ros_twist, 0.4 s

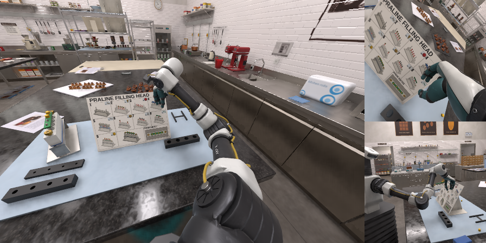R 460 -530 252, 1 0 -100, 92 -39 1, 28, tips 15 26 125, 24 68 125, 6 68 125, -10 40 66, -21 39 59. Base. Head -58 34. Camera 54 -84 563, 41 -70 -58, -85 -53 3

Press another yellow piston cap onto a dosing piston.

twist: {linear: {x: 0.000, y: 0.001, z: 0.000}, angular: {x: 0.00, y: 0.00, z: 0.00}}
gripper: {position: 0.028}
thumb: {thumb_x: 0.000, thumb_y: 0.000, thumb_z: 0.000}
index: {index_x: 0.000, index_y: 0.000, index_z: 0.000}
middle: {middle_x: 0.000, middle_y: 0.000, middle_z: 0.000}
ring: {ring_x: 0.000, ring_y: 0.000, ring_z: 0.000}
little: {little_x: 0.000, little_y: 0.000, little_z: 0.000}
cmd_vel: {linear: {x: -0.041, y: -0.052}, angular: {z: -0.034}}
head: {pan: 0.00, tilt: 0.00}
